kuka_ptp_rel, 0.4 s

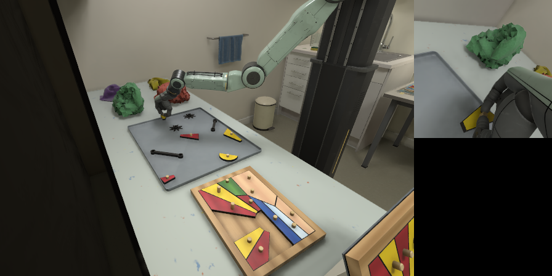R joints 40 32 59 -24 -60 41, 587 -501 46, 1 -3 -100, 26 -96 4, 0, tips 22 42 128, 25 67 131, 8 53 78, -13 50 70. Torso joints 706. Base. Camera 940 547 566, -44 -73 -53, -85 52 -2

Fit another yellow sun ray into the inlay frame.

PTP_REL {A1 0.00, A2 -0.09, A3 1.87, A4 0.39, A5 -1.61, A6 -0.82}
SET_middle({middle_x 0.0, middle_y 1.0, middle_z -1.7})
